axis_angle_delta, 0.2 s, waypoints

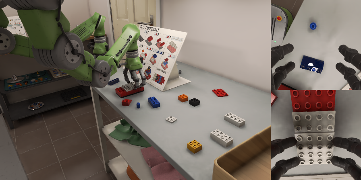R 516 -42 33, 2 0 -100, 27 96 1, 56, tips 18 -38 138, 18 34 133, -18 34 133, -18 -36 133. L 498 183 76, 0 0 -100, 95 31 0, 78, tips 19 47 146, 18 -47 147, -18 -47 146, -18 47 147. Base. Camera -127 -745 469, 61 66 -44, 71 -70 -7

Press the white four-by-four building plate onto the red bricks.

right position: -0.4 -0.2 -2.0; rotation: -0.46 0.89 0.00 3.1; gripper: 4.1; thumb: 0.0 0.7 -0.1; index: 0.0 -0.7 0.0; middle: 0.0 -0.7 -0.1; ring: 0.0 0.9 0.0
left position: 0.1 0.0 -0.1; rotation: 0.11 0.99 -0.04 0.1; gripper: 7.8; thumb: 0.0 0.0 0.0; index: 0.0 0.0 0.0; middle: 0.0 0.0 0.0; ring: 0.0 0.0 0.0
base: 0.0 0.0 0.0
